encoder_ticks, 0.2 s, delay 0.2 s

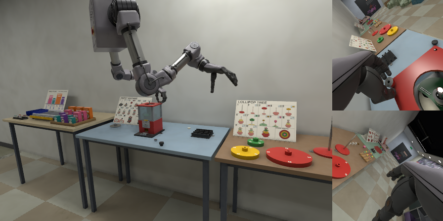R joints 5 12 122 146 92 -150, 480 -353 434, 5 -38 -92, 70 -64 30, 96, tips 15 -12 123, 26 105 124, 5 106 125, -16 106 122, -40 102 103. L joints 6 37 82 69 -73 -65, 443 433 270, -2 1 -100, -56 83 2, 32, tips 15 -24 124, 23 -72 125, 5 -70 125, -12 -42 59, -27 -39 53. Torso joints 775. Base. Camera -170 -1156 524, 38 91 -20, 92 -39 -4
2106,2186,3436,3713,3097,342,96,15,-12,123,26,105,124,5,106,125,-16,106,122,-40,102,103,2114,2469,2984,2835,1217,1306,32,15,-24,124,23,-72,125,5,-70,125,-12,-42,59,-27,-39,53,775,0,0,2048

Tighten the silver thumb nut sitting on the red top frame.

2106,2185,3436,3711,3096,341,96,15,-12,123,26,105,124,5,106,125,-16,106,122,-40,102,103,1958,2392,3160,2382,1456,2052,31,15,-23,124,23,-70,125,5,-70,125,-12,-41,65,-27,-38,59,775,0,0,2048
